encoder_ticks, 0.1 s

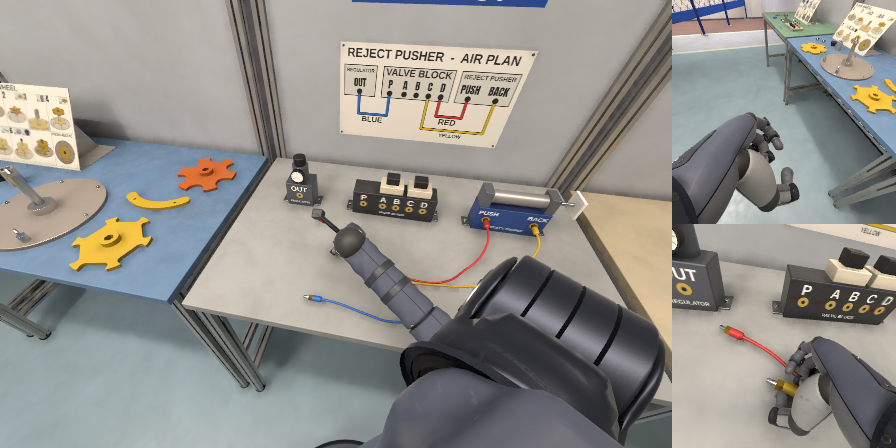R joints -2 20 5 105 -10 -74 86, 503 -424 1, 41 10 -91, 24 -97 0, 15, tips 17 26 106, 17 68 108, 6 43 75, -10 40 66, -22 39 60. L joints -23 58 38 130 62 -71 67, 437 386 238, 28 -52 -81, -82 -57 8, 14, tips 17 -26 107, 17 -68 108, 7 -43 74, -10 -40 66, -21 -39 60. Torso joints 781. Base. Head -42 45. Camera 109 -53 635, 52 -47 -71, -67 -74 0
2029,2281,2109,3244,1929,1201,3022,15,17,26,106,17,68,108,6,43,75,-10,40,66,-22,39,60,1783,2704,2479,3533,2755,1236,2816,14,17,-26,107,17,-68,108,7,-43,74,-10,-40,66,-21,-39,60,781,0,0,2048,1568,2563

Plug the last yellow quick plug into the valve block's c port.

2026,2275,2110,3227,1930,1208,3028,15,17,26,106,15,70,110,6,44,74,-10,40,66,-21,39,59,1786,2708,2475,3534,2753,1235,2822,15,17,-26,107,17,-68,108,7,-43,73,-10,-40,66,-21,-39,60,781,0,0,2048,1570,2563
